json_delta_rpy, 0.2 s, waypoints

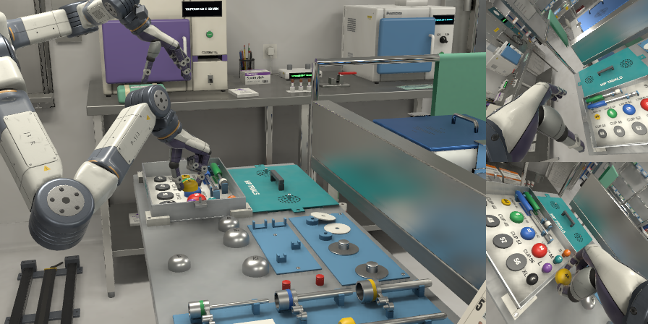R 458 -257 95, 0 -1 -100, 99 16 -1, 19, tips 15 23 124, 15 68 125, 7 45 63, -10 42 56, -22 42 51. L 520 31 293, 0 0 -100, -100 0 0, 96, tips 15 12 123, 21 -106 124, 4 -106 125, -13 -107 122, -28 -104 102. Base. Camera -30 -1433 526, 45 85 -29, 88 -47 -1

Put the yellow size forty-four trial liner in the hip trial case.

{"right": {"position": {"x": 19.3, "y": 51.3, "z": 0.4}, "rotation": {"roll": 0.5, "pitch": -0.3, "yaw": 2.4}, "grip": 0.04, "thumb": {"thumb_x": 0.2, "thumb_y": 12.1, "thumb_z": -2.1}, "index": {"index_x": 1.6, "index_y": -10.9, "index_z": -2.7}, "middle": {"middle_x": 0.0, "middle_y": -0.5, "middle_z": 0.6}, "ring": {"ring_x": 0.0, "ring_y": 1.0, "ring_z": -0.5}, "little": {"little_x": 0.6, "little_y": -0.4, "little_z": 0.7}}, "left": {"position": {"x": 0.0, "y": 0.2, "z": -0.1}, "rotation": {"roll": -0.1, "pitch": 0.0, "yaw": 0.0}}}
